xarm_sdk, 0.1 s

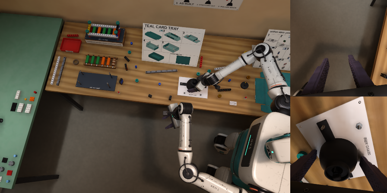R 461 -380 26, 33 -10 -94, 26 97 -1, 110. L 543 -4 225, 27 21 -94, 62 -78 0, 50. Base. Camera 512 253 1524, 15 -27 -95, -92 -38 -4
right.set_servo_cartesian([461.0, -380.4, 25.9, -179.6, 20.4, 165.1])
right.set_gripper_position(730)
left.set_servo_cartesian([542.5, -3.8, 224.7, 179.8, -19.8, 38.4])
left.set_gripper_position(330)
base.move(0.0, 0.0, 0.0)

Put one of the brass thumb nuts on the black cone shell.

right.set_servo_cartesian([459.6, -380.8, 39.9, -179.6, 20.4, 165.1])
left.set_servo_cartesian([542.5, -3.8, 224.8, 179.8, -19.8, 38.4])
base.move(0.1, 0.0, 0.0)
